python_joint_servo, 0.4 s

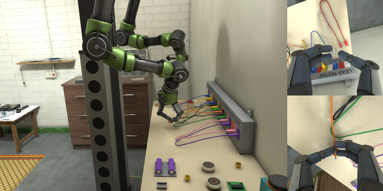R joints -23 -24 99 21 -98 42, 239 -128 830, 15 -6 -99, 93 -34 16, 0, tips 0 -8 125, 12 7 130, -12 9 130. L joints -21 -31 125 -40 -98 -86, 265 224 962, 0 0 -100, 23 97 0, 13, tips 0 15 129, 12 -14 131, -12 -15 131. Torso joints 801. Base. Camera 321 -1067 1225, -21 94 -27, 98 20 -5
right.servo_j([-0.403, -0.413, 1.730, 0.361, -1.712, 0.736])
right.gripper.move(0.000)
right.move_thumb(0.000, -0.008, 0.125)
right.move_index(0.012, 0.007, 0.130)
right.move_middle(-0.012, 0.009, 0.130)
left.servo_j([-0.370, -0.547, 2.175, -0.698, -1.704, -1.506])
left.gripper.move(0.013)
left.move_thumb(0.000, 0.015, 0.129)
left.move_index(0.012, -0.014, 0.131)
left.move_middle(-0.012, -0.015, 0.131)
torso.move(0.801)
base.move(0.000, 0.000, 0.000)

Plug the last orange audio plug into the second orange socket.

right.servo_j([-0.345, -0.455, 1.911, 0.139, -1.872, 0.330])
right.move_thumb(0.000, 0.008, 0.113)
right.move_index(0.012, -0.009, 0.118)
right.move_middle(-0.012, -0.008, 0.119)
left.move_index(0.012, -0.015, 0.130)
